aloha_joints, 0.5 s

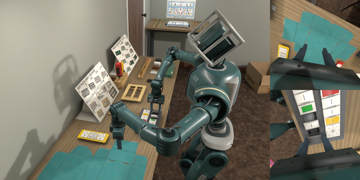R joints 83 43 -111 119 -108 71 -10, 354 -157 70, 0 -1 -100, 100 0 0, 44. L joints 96 65 -98 103 -88 87 -133, 444 333 211, -1 -1 -100, -16 99 -1, 53. Torso joints 468. Base. Camera 144 1129 1047, 23 -82 -53, -97 -26 -2
[1.667, 1.142, -1.705, 1.803, -1.528, 1.517, -2.327, 0.48, 1.445, 0.752, -1.943, 2.072, -1.887, 1.233, -0.179, 0.40, 0.468, 0.000, 0.000, 0.000]

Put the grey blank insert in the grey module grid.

[1.665, 1.132, -1.706, 1.789, -1.526, 1.517, -2.330, 0.47, 1.388, 0.732, -1.964, 2.012, -1.935, 1.189, -0.192, 0.27, 0.468, 0.000, 0.000, 0.000]
